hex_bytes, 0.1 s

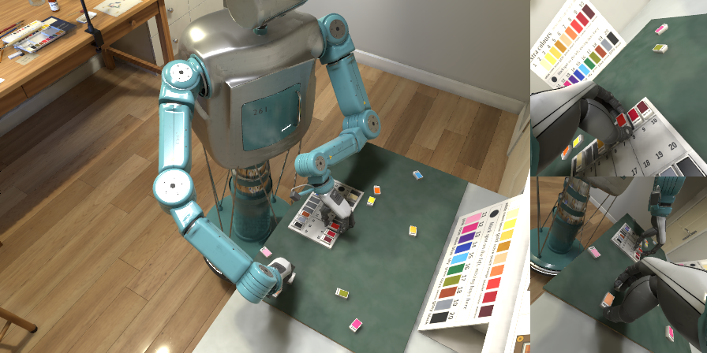R 38 1054 537, 0 100 0, 59 0 81, 44, tips 15 18 124, 21 76 125, 4 77 125. L 214 1061 735, 0 100 0, -85 0 52, 28, tips 15 -24 124, 21 -67 125, 4 -67 125. Base. Camera 1102, 1 75 66, 100 -1 0

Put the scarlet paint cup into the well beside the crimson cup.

7FF7FE83F8008008008BC8008008008008008008008008008007FF826800800800DCE7F38248008027E38027F87E9815800800800
